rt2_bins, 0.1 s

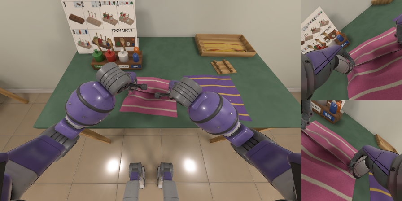R 437 -102 12, 1 0 -100, 99 -13 1, 0, tips 17 44 119, 21 57 123, 4 59 123, -12 59 122. L 457 84 45, 1 -1 -100, -100 2 -1, 0, tips 17 -56 118, 22 -61 125, 5 -48 122, -12 -53 122. Base. Head 0 60. Camera 159 0 453, 50 0 -87, 0 -100 0

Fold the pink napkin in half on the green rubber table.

0 128 128 128 128 128 128 255 127 125 128 128 128 128 128 128 128 128 127 128 128 128 128 128 128 128 255 128 128 128 128 128 128 128 128 128 128 128 128 128 128 128 128 128
